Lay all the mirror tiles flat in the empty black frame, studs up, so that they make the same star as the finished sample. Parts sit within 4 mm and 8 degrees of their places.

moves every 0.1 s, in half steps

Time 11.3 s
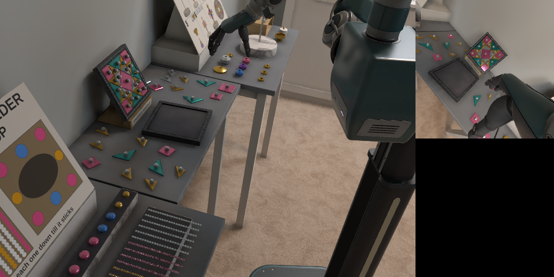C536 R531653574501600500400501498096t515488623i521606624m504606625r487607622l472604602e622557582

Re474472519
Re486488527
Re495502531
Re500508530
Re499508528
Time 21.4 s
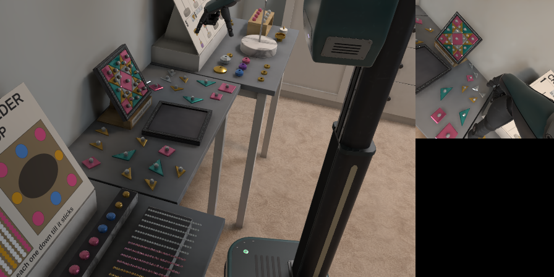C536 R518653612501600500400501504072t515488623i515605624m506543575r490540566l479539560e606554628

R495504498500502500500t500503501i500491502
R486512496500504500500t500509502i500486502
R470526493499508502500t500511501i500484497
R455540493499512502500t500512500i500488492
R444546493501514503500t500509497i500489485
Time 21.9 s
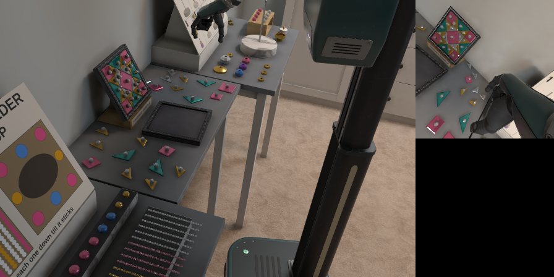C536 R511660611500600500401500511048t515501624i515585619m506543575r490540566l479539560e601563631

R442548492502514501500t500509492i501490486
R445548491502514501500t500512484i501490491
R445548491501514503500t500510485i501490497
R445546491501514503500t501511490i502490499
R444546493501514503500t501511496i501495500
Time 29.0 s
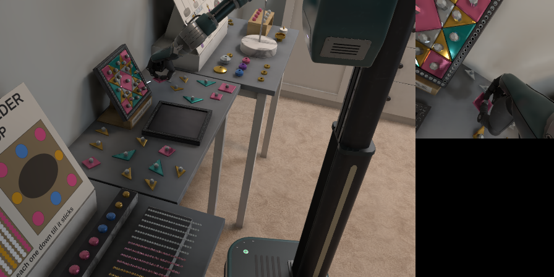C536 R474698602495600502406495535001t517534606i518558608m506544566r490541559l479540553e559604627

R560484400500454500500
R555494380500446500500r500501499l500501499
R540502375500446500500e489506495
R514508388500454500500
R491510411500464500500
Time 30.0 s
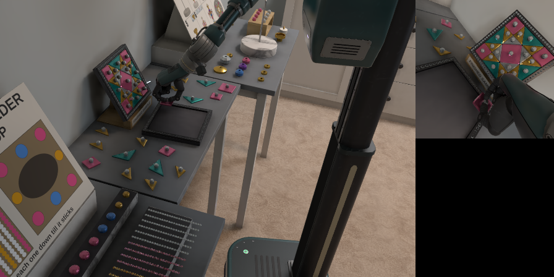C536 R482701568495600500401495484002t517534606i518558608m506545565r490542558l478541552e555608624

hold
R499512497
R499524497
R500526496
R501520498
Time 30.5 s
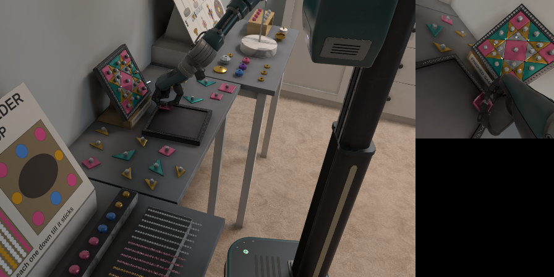C536 R481705568495600499401495484002t517534606i518558608m506545565r490542558l478541552e555610623

R499512502
R498506504
R498502504
R500502500
hold
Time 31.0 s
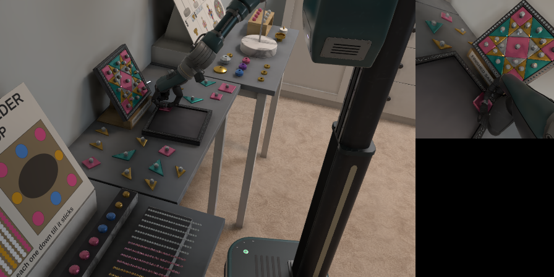C536 R481707569495600499401495484002t517534606i518557608m506545565r490542558l478541552e554612622

hold
R501498498t501503499
Rt500501500i500499500
R501496498t500499500i500501500
Rt500498500i500502500
R501496498t500498500i500502500
R501492498t500497500i500503499
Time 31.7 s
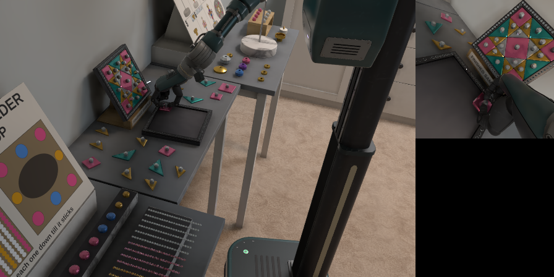C536 R481706569495600499401495484005t517532606i518559608m506545565r490542558l478541552e554611622

R503478497t500495500i499507500m500500501r500500501l500500501
R505464493t500495501i499507500m500499505r500499504l500500503
R505462474500502500500t500497500m500500506r500499504
R505466450500506500500m500500506r500500504l500500503e483498495
R509476414501512498500m500499504r499500503l501498503
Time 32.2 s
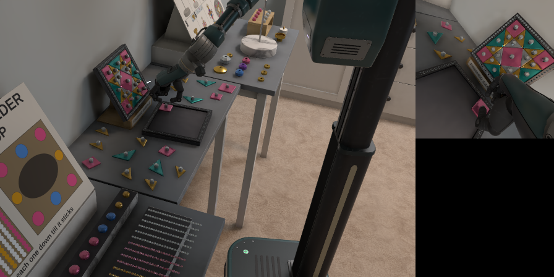C536 R481699564495600499401495486014t518527607i517567608m506544571r490541562l478541555e553609623

R513484387501518498500m500499503l501498503
R515492373500520500500r500500502l501499503
R515496373500520500500m500500501r500500502l500500502e447568426
R515502373500520500500e446566415
R513508377500518500500r500499501e450566406
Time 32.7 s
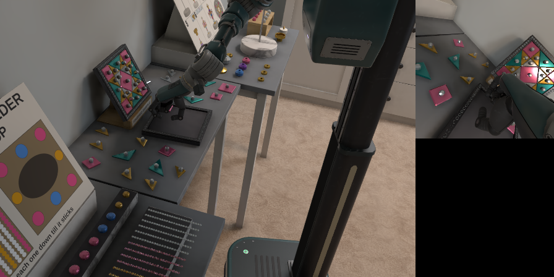C536 R484697533495600500400495504013t518527606i517567608m506543574r490541566l479539559e541625607

R513516392502516501500
R510522413502514501500
R508534447500508500500
R503542477
R502532496500500500500
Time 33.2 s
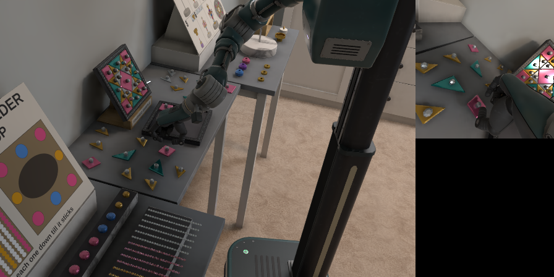C536 R486704514495600501401495513013t518527606i517567608m506543574r490540566l479539560e536637589

hold
hold
hold
R502510496t500505500i501495500e495498496
R502522496
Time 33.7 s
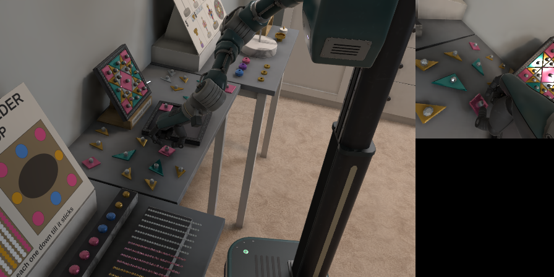C536 R486706514495600501401495514012t518527606i518566608m506543574r490540566l479539560e536638588

R502520496i500495500
R502512496t500502500i500495500
Ri500495500
Rt500502500i501495500
Rt500503500i501495500
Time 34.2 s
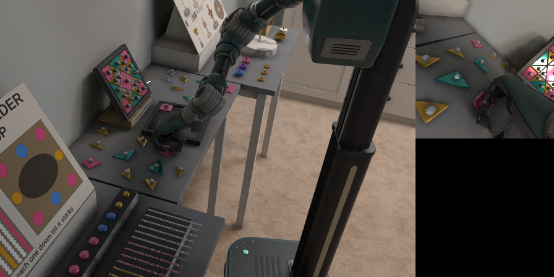C536 R486709514495600501401495513003t518532607i518558608m506543574r490540566l479539560e537639587

Ri500499500
Rt500501499i500498498r500500499
Rt500502498i500496497m500500497r500500497l500500497
Rl501500497
Rt501504498i501495498m500500497r500500497
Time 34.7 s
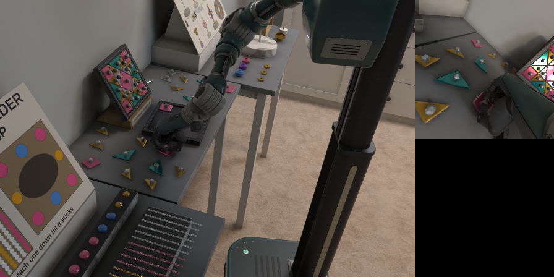C536 R486709514495600501401495513002t517534606i518557608m506543571r490540563l479539557e537639587

Rm500500497r500500497l501501498
Rm500500497l500500498
R501494498m500500497r500500497l500500498
R503470499m500500497l500500498
R504446502
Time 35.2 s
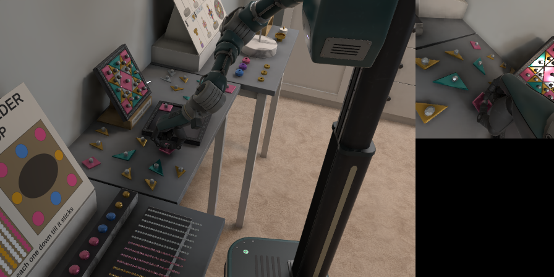C536 R486705514495600501401495514001t518534606i519557608m506544567r490540560l479540554e536638588

R516442514500492500500m500501498r500501498l500501498
R532454532500484500500e509464559
R553472558500472500500e530452585
R568488574500466500500m500500499r500502499e552444600
R566500573500466500500e558444591
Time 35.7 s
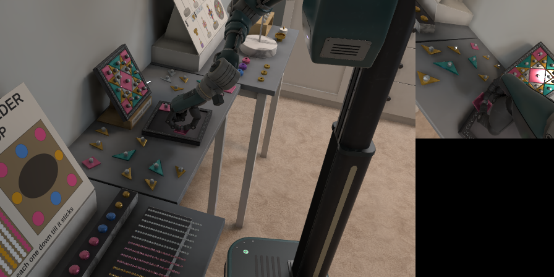C536 R498697527495600500400495493002t518534606i519557608m506544565r490542558l478541552e542628605

R554508557500472500500e551452568
R532514532500482500500
R515516511
hold
R501502498501500498500
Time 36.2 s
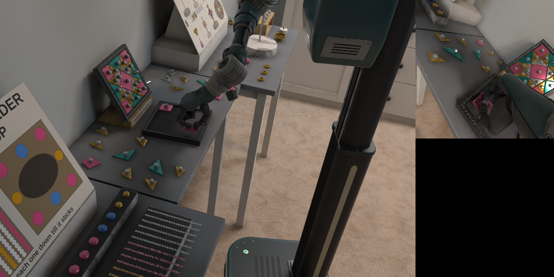C536 R504700533495600499402495482002t518534606i519557608m507544564r490542557l478541552e550622614

hold
hold
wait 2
R502514501
R502528501499498502500
R502530501
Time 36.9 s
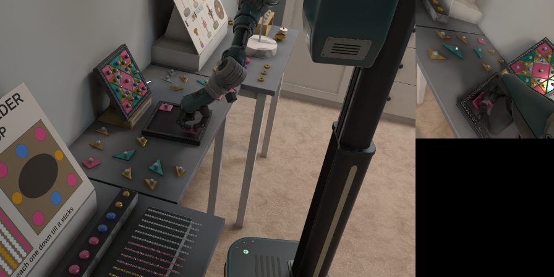C536 R503703534495600499402495481002t518534606i519557608m507544564r490542557l478541552e550623614

R502520496
R503512493
R504506491
R504504495
hold
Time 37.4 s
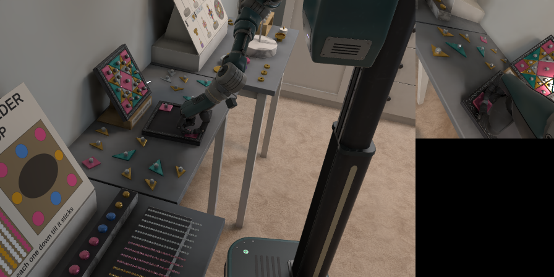C536 R504707533495600499402495481002t518534606i519557608m507544564r490542557l478541552e550625612

R503502499
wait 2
R501500498t500502499i501496498
R501498498t500501500i500499500
Rt500499500i500501500
Rt500498500
R501496498t500498500i500502500
R501492498t500497500i500503500
R503478499t500494501i499507500m500500502r500499501l500500501
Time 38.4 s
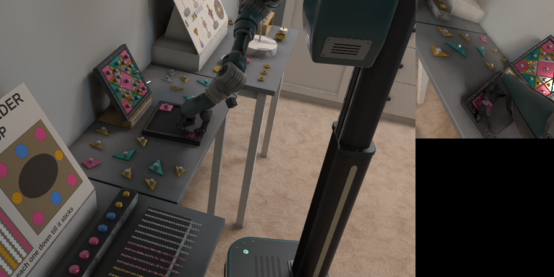C536 R504706533495600499402495481006t518531606i519559608m507544564r490542557l478541552e550625612

R501464503502498501500t500495500i499508500m500499505r500499502
R496460524500492500500t499498500m500500506r500498506l501499505e502458529
R491464551500484500500i499502499m500500506e512436547
R483474589500474500500m500500505l500500503e534414561
R477480617500466500500r500500502l500500502e549402563
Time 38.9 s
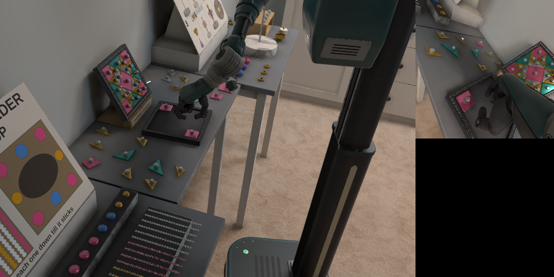C536 R502698544495600499405495470013t517527607i517567608m507544572r490540563l479540557e553613622

R472488632500462500500r500500502e548400554
R473492630500462500500l500499502
R477494606500470500500r500500502
R483498578498476499500
R486500562498480499500
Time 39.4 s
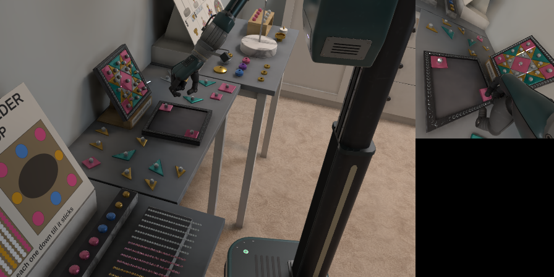C536 R495696574497600497418496443013t517527607i517567607m507544574r490540566l478539559e560592630

R484500565499482502500
R482504575501478503500e448448488
R481506588501476503500e457464488
R483508593501474498500e472490490
R486516590501472498500e480518491
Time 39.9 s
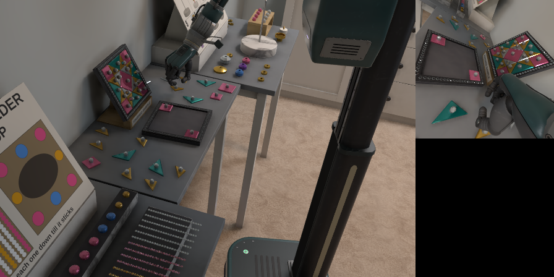C536 R490697595496600496431494428013t517527607i517567607m507544574r490540566l478539559e551582628

R487524579501476498500e483538490
R492536549501486498500e490548489
R498542519502494501500e490548489
R504528502e494532493
R502508496
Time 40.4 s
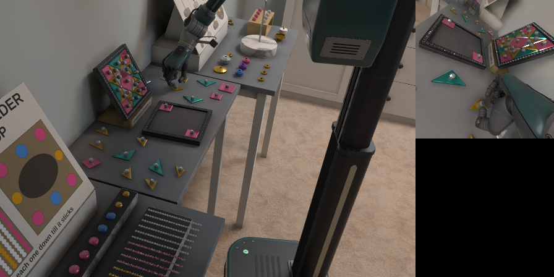C536 R488706607497600496441495420013t517527607i517567607m507544574r490540566l478539559e548592626

hold
hold
R501510498t500503500i500497501
R498522499t500505500i500495501e499528493
R498522499
